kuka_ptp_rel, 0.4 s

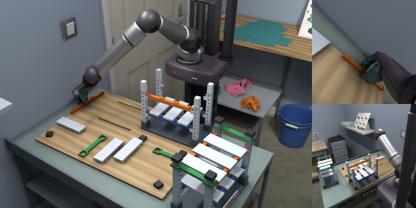R joints 5 58 -33 86 -19 33 78, 498 -347 29, -17 -1 -98, 4 -100 1, 9, tips 15 36 124, 24 61 126, 6 59 126, -10 40 65, -21 39 59. Torso joints 732. Base. Camera 1461 785 969, -68 -49 -55, -57 82 -2

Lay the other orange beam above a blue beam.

PTP_REL {A1 -0.20, A2 -2.63, A3 0.02, A4 0.52, A5 -0.08, A6 1.98, A7 -1.47}
GRIP(0.0)
SET_thumb({thumb_x -0.1, thumb_y 0.5, thumb_z -0.2})
SET_index({index_x -0.2, index_y -1.1, index_z -0.6})
SET_middle({middle_x 0.2, middle_y -1.0, middle_z -0.2})
SET_ring({ring_x 0.0, ring_y -0.1, ring_z -2.2})
SET_little({little_x 0.7, little_y 1.1, little_z -2.3})
